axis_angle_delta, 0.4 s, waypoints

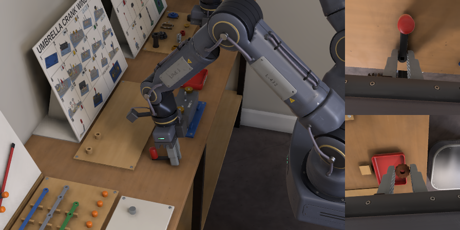R 494 -353 110, 0 0 -100, -100 -3 0, 26. L 465 100 13, -22 0 -98, 3 -100 0, 15. Base. Camera 147 1218 1010, 23 -77 -59, -96 -29 1

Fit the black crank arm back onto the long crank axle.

right position: 0.0 0.0 0.0; gripper: 1.7
left position: 0.0 0.0 0.9; rotation: -0.58 -0.81 -0.13 0.1; gripper: 0.8
base: 0.0 0.0 0.0
